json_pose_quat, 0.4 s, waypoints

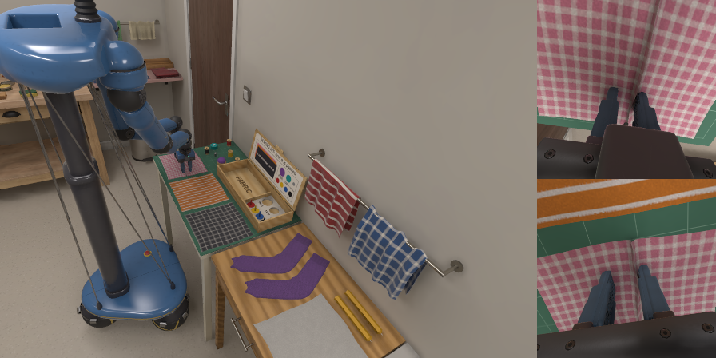R 376 185 13, 0 0 -100, -100 2 0, 31. L 380 344 13, 0 0 -100, -100 2 0, 22. Base. Camera -56 -1277 1108, 45 66 -60, 86 -50 10
{"right": {"position": [0.376, 0.185, 0.013], "rotation": [0.001, -0.702, 0.713, 0.000], "gripper": 0.031}, "left": {"position": [0.380, 0.344, 0.013], "rotation": [0.001, -0.702, 0.713, 0.001], "gripper": 0.022}, "base": [0.000, 0.000, 0.000]}

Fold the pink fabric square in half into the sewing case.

{"right": {"position": [0.376, 0.184, 0.011], "rotation": [0.001, -0.705, 0.709, -0.001], "gripper": 0.024}, "left": {"position": [0.381, 0.344, 0.011], "rotation": [-0.002, -0.706, 0.708, -0.001], "gripper": 0.026}, "base": [0.001, 0.001, 0.000]}
